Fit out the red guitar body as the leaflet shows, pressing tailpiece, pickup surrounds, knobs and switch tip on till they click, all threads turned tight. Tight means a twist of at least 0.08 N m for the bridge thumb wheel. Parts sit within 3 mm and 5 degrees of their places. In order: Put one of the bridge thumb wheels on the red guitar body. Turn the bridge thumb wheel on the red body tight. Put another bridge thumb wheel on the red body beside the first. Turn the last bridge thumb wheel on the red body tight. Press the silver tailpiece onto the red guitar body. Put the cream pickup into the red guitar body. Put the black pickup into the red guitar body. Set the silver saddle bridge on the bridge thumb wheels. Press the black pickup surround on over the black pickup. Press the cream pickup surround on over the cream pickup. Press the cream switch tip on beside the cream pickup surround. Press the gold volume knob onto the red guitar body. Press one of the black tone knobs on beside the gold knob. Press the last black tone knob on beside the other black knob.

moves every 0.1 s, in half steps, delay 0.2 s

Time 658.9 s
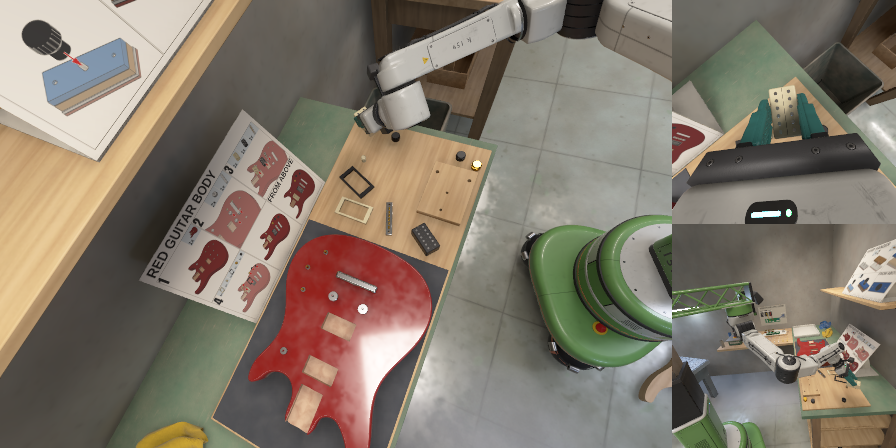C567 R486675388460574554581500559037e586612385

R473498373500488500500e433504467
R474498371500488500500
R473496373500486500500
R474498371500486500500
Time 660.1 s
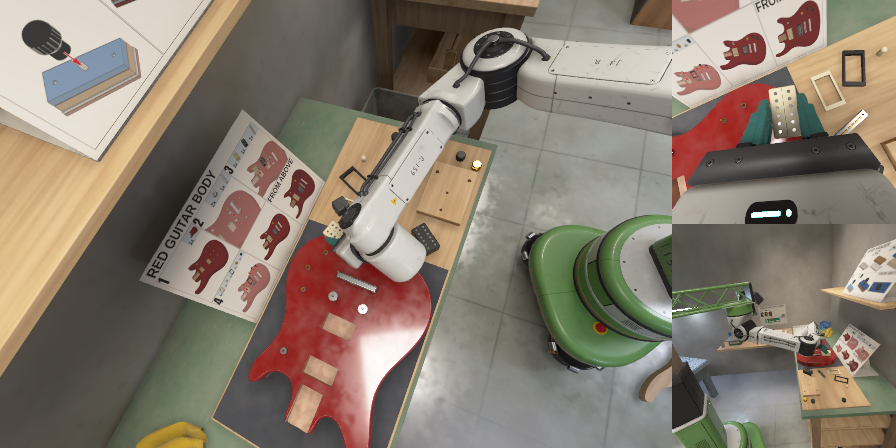C567 R469671308446573542561500579037e545612355

R473496373500488500500
R476496372500488500500e451476398
R476496372498486499500e458470397
R473494373500486500500
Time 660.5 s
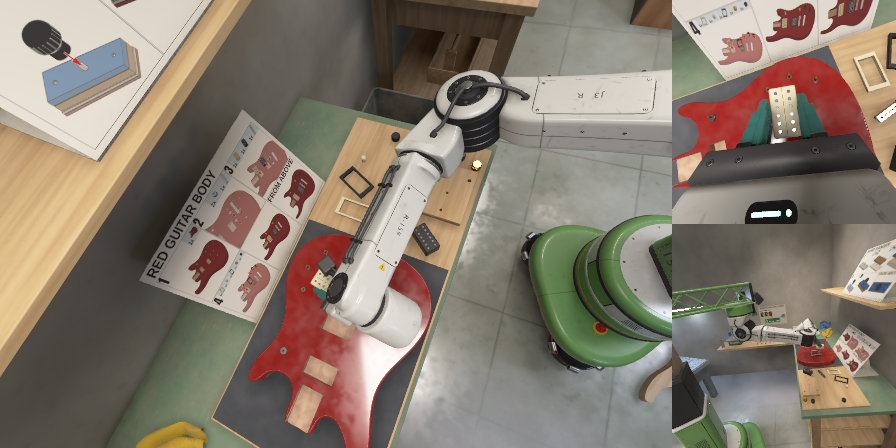C567 R463671280443573537554500584037e533612336

R473496373500486500500
R477502376499486502500
R481528402498490501500
R487554433499492502500
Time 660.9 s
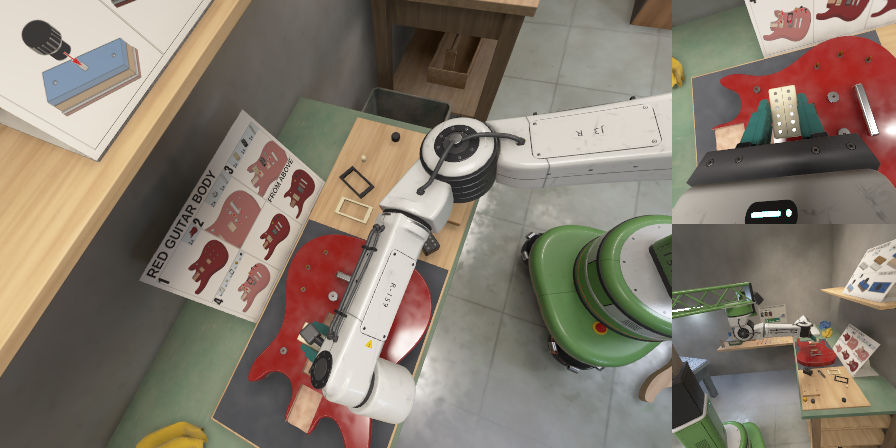C567 R457670253440574531545500589037e525608312

R493558469e505520456
R499546489500498500500e504506480
R499524502e500498492
hold
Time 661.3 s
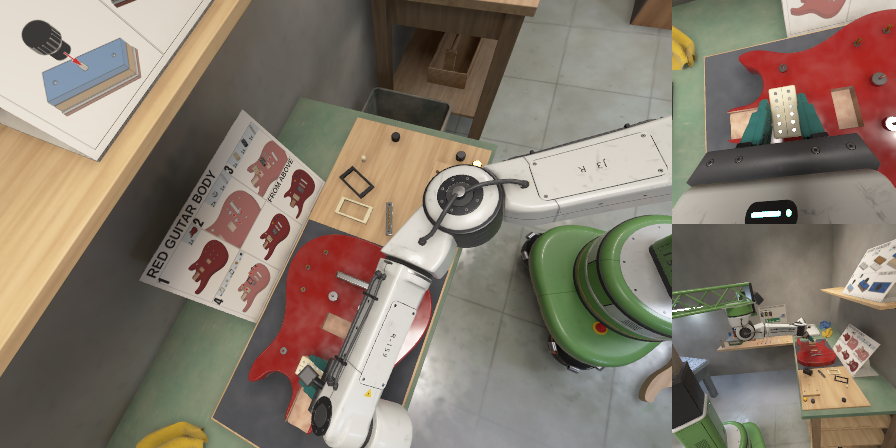C567 R455681241438573528541500591037e525612297

R501500502
hold
hold
hold
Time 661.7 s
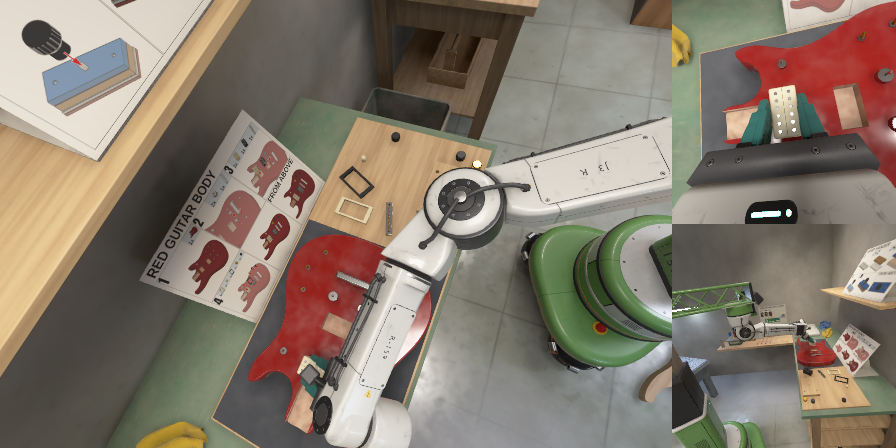C567 R455683241438573528541500591037e525611295

hold
R500502500
R500506500
R502508501
R502508501
R500508500
